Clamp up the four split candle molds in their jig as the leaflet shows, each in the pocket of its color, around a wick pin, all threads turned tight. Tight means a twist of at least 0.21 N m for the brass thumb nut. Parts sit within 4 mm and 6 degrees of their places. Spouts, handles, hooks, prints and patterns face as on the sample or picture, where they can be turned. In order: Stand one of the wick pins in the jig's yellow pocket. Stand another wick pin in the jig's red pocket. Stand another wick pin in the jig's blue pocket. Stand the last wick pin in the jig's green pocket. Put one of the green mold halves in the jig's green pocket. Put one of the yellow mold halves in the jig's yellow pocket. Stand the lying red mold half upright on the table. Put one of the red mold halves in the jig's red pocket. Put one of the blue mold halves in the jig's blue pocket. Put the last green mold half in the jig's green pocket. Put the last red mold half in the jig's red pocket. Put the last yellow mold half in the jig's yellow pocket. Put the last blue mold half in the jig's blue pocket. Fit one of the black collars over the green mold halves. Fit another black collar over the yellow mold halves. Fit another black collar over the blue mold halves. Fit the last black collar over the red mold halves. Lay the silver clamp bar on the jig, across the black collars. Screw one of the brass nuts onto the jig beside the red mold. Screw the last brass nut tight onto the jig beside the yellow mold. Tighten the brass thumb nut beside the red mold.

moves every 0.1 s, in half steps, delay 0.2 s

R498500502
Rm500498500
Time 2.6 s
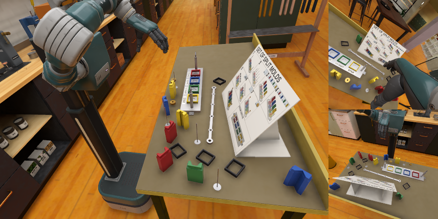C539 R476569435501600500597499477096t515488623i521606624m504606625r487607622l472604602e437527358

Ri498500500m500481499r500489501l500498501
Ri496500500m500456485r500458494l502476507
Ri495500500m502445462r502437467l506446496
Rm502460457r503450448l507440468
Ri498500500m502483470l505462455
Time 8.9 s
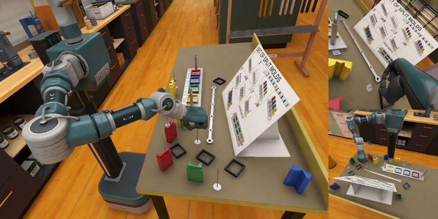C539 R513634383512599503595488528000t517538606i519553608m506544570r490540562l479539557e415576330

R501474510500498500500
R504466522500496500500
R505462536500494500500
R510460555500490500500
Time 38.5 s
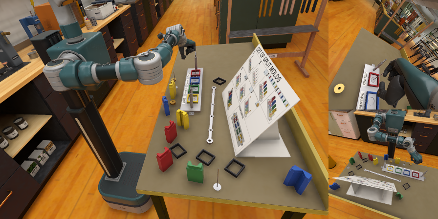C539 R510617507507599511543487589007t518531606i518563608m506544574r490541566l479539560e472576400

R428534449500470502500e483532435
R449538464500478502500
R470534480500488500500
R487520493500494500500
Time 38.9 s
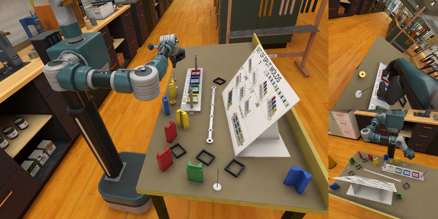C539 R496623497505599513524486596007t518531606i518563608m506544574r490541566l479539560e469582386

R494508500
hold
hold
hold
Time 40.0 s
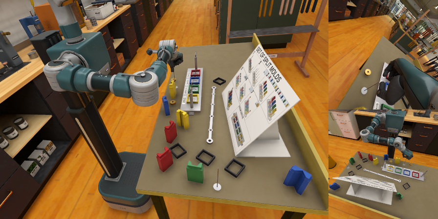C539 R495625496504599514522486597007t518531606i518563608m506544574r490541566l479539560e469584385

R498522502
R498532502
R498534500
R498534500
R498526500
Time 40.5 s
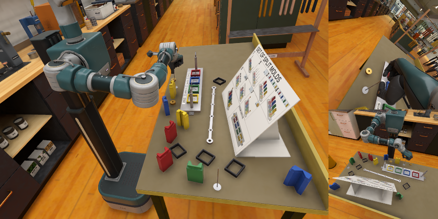C539 R495630496504599514522486597007t518531606i518563608m506544574r490541566l479539560e468587386

R498514502
hold
hold
hold
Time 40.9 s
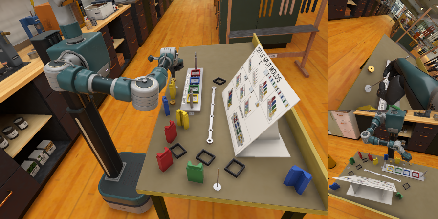C539 R495634496504599514522486597007t518531606i518563608m506544574r490541566l479539560e468589386

Rt499505501i500495500
hold
Rt500504500i501494499
Ri501494500
hold
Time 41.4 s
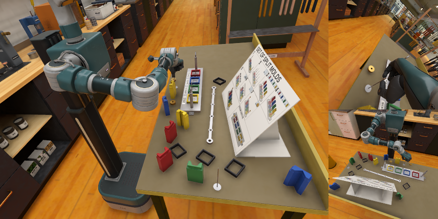C539 R495634496504599514522486597000t517536607i518558608m506544574r490541566l479539560e468589386

Rt500501500i500495500
Rt500502500i500496499
Rt500503500
Rt500500499r500500499l500500499
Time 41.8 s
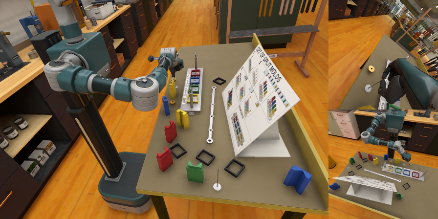C539 R495634496504599514522486597000t518537607i519553609m506544574r490541566l479539560e468589386

Rm500500498r500500497l500500498
Rt500501498i501496498m500500497l500500497
Rt500502499r500500497
R498496502i500498499m500500498
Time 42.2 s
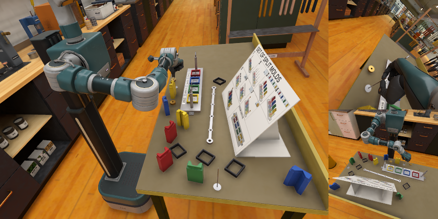C539 R495634496504599514522486597000t517537606i519552608m506543572r490541564l479539558e468589386

R498492502l500500499
R500484502r500500499
R508476503m500500499
R518468505
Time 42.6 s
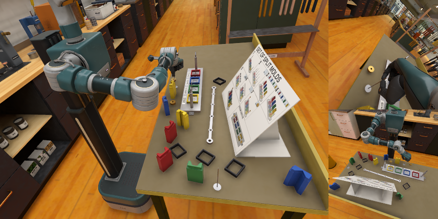C539 R495633496504599514522486597000t517537606i519551608m506544570r490540562l478539556e468589386

R533466506
R549466506e510476521
R563468509
R573472512
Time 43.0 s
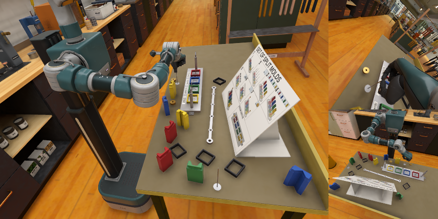C539 R501627497504599513522486597000t517537606i519551608m506544569r490540562l478539556e469585388

R575482512
R571490513
R561502509e507488540
R549510506e507486534
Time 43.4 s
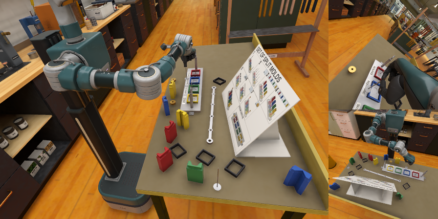C539 R516622499504599513522486597000t517537606i519551608m506544569r490540562l478539556e471584397

R534516503
R518522503
R506522504
R500520502
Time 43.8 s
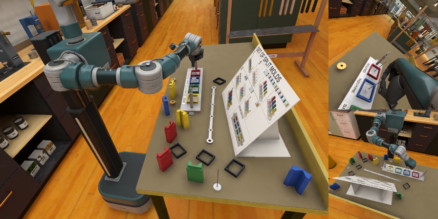C539 R524625500504599513522486597000t517537606i519551608m506544569r490540562l478539556e472583402

R498516500
R498508500
R498504500
hold
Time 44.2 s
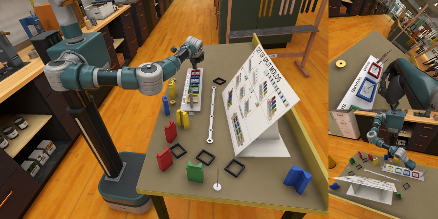C539 R524629500504599513522486597000t517537606i519551608m506544569r490540562l478539556e472585403

hold
hold
R498500500
hold
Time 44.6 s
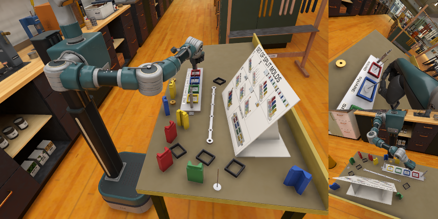C539 R525629500504599513522486597000t517537606i519551608m506544569r490540562l478539556e472585403

R498500502
R500500502
hold
R498502502
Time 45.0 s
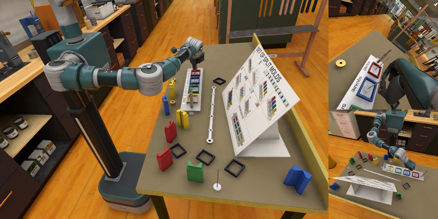C539 R525629500504599513522486597000t517537606i519551608m506544569r490540562l478539556e472586403

hold
hold
hold
R498498500
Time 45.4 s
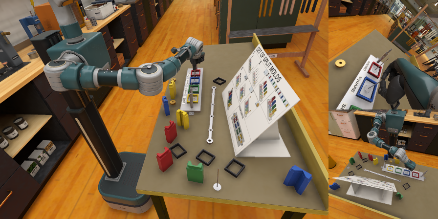C539 R525630501504599513522486597000t517537606i519551608m506544569r490540562l478539556e472586403

hold
hold
R496498500
hold
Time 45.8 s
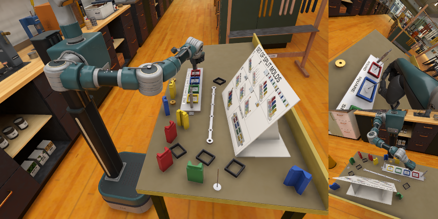C539 R525629501504599513522486597000t517537606i519551608m506544569r490540562l478539556e472586403

R496500500
R498504500
R498506500
hold
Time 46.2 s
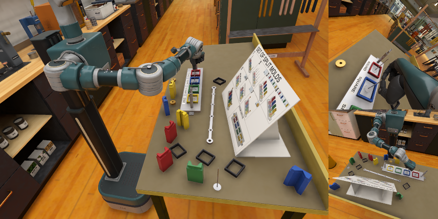C539 R525630501504599513522486597000t517537606i519551608m506544569r490540562l478539556e472586403

hold
hold
R498500500t501502499
Rt500501500i500499500
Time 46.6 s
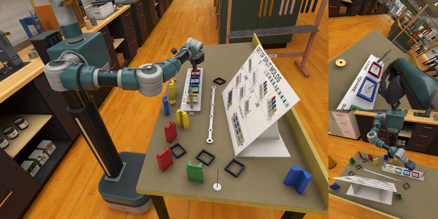C539 R525630500504599513522486597000t517537606i519551608m506544569r490540562l478539556e472586403

R498502500t500499500i500501500
R498500500t500498500
R498494500t500498500i500502500
R498486500t500497500i500503500
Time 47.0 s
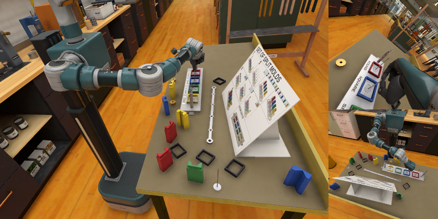C539 R525631500504599513522486597000t517536606i519552608m506544569r490540562l478539556e472587403

R498476500t500495500i499507500m500500501r500500501l500500501
R496466500t500495501i499509500m500500502r500500502l500500502
R498460500t500499500
R498462500m500500502r500500502l501500502e502476500
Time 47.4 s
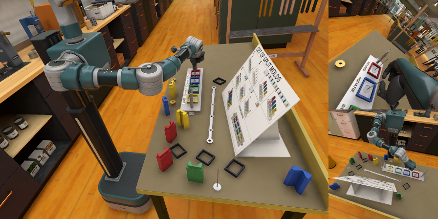C539 R525626500504599513522486597005t517531606i518559608m506544570r490540563l478539557e472585403

R498474502m500500502r500500502
Rm500500502
Rm500500502r500500501l500500501
hold
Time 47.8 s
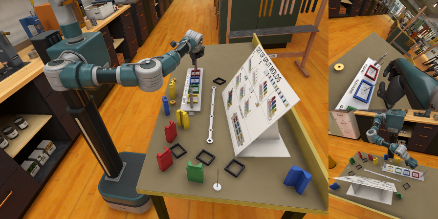C539 R525621501504599513522486597006t517532606i518563608m506543573r490540565l479539559e472581403

R498500500m500500501
hold
R498498498
R497486490500502500500
R498472476500504500500
R498464444500510500500
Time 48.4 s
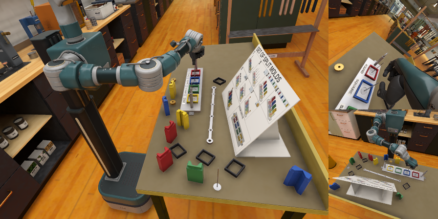C539 R525621500504599513522486597006t517532606i518563608m506543574r490540566l478539559e472581402

R495468414500516500500
R496478390500520500500e476480396
R495488384500520500500
R495496382500520500500
